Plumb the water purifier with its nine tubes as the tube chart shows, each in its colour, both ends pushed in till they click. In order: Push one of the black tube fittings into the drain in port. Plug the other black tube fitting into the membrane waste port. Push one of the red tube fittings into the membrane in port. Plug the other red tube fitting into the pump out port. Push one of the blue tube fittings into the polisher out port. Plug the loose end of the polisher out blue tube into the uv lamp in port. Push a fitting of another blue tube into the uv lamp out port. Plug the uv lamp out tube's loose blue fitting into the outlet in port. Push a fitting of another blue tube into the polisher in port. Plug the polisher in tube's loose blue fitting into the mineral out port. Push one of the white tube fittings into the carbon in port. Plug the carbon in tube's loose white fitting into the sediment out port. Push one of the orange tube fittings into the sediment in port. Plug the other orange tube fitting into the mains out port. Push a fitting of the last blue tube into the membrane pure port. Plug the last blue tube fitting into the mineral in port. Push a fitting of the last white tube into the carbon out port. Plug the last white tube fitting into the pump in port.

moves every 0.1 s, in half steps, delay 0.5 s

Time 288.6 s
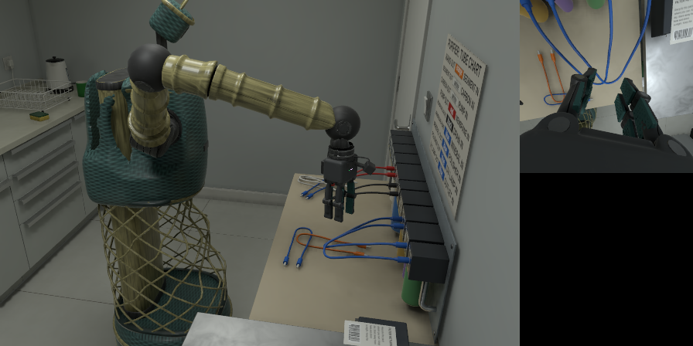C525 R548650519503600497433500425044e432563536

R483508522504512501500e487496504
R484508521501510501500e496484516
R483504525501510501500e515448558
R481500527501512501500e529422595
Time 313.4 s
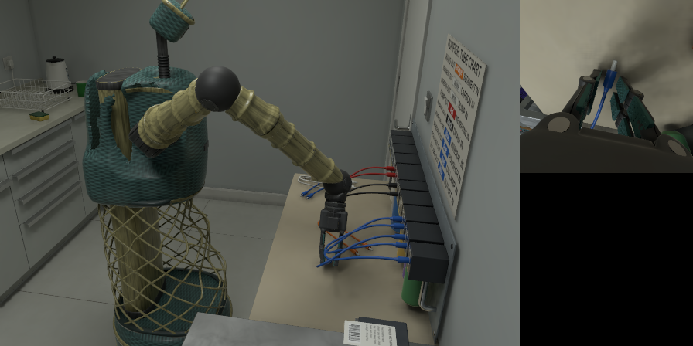C525 R552710548490591460597500477028e471578544

hold
hold
hold
hold
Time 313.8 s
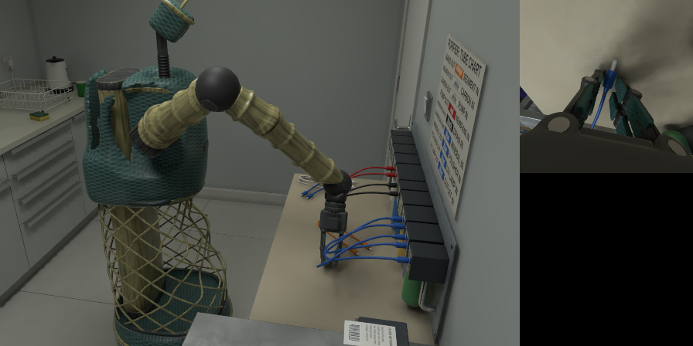C525 R552710548490591460597500477013e471578544

hold
R500498503
hold
hold
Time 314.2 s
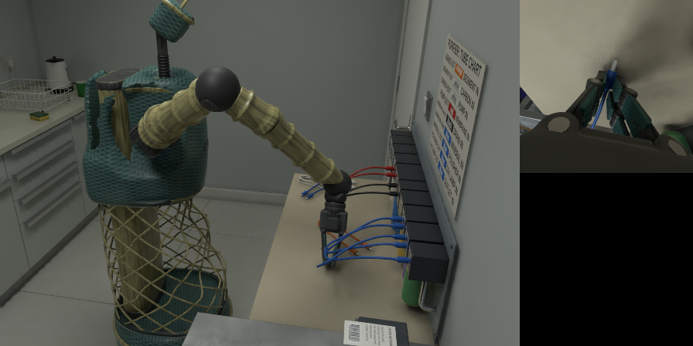C525 R552710548490591460597500477013e471578544

R501494501
R501474501
R501452501501504499500e477482497
R506432503507522496500e469484491
